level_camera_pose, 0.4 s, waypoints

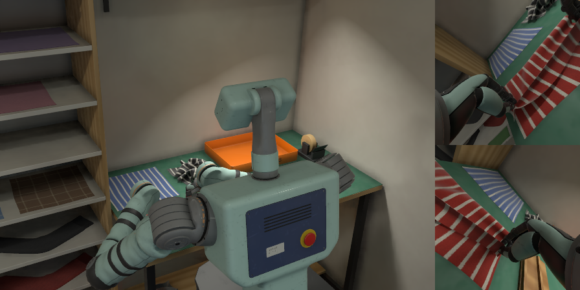R -68 983 1501, -1 100 2, -48 -2 88, 0, tips 13 35 103, 18 46 104, 3 44 105. L -242 982 1382, -1 100 1, 48 2 -88, 0, tips 10 -36 102, 18 -38 104, 7 -44 106. Base. Camera 1013, 1 44 90, 100 -2 0
R483746625499600502452498588000t500500500i500500500m500500500 L440746595499600501548502412000t500500500i500500500m500500500 B500500500

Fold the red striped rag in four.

R483746625499600502452497588000t501509497i499492497m500497499 L440746595498600503548503412000t506479490i497515492m497512494 B500501500
